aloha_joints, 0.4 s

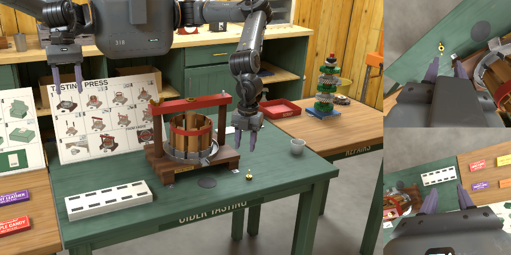R joints 136 53 -120 115 -76 9 -32, 507 -299 1149, 34 -1 -94, 0 -100 1, 47. L joints 101 26 -126 76 -62 17 98, 581 237 909, 0 0 -100, -68 -73 0, 40. Torso joints 582. Base. Camera 1601 -339 1518, -85 32 -42, 35 94 1
[1.769, 0.461, -2.194, 1.332, -1.086, 0.298, 1.711, 0.43, 2.367, 0.933, -2.099, 2.003, -1.320, 0.164, -0.552, 0.50, 0.582, 0.000, 0.000, 0.000]

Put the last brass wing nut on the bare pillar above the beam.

[1.615, 0.451, -2.144, 1.177, -1.063, 0.238, 1.844, 0.43, 2.365, 0.933, -2.100, 2.003, -1.318, 0.162, -0.552, 0.50, 0.584, 0.000, 0.000, 0.000]
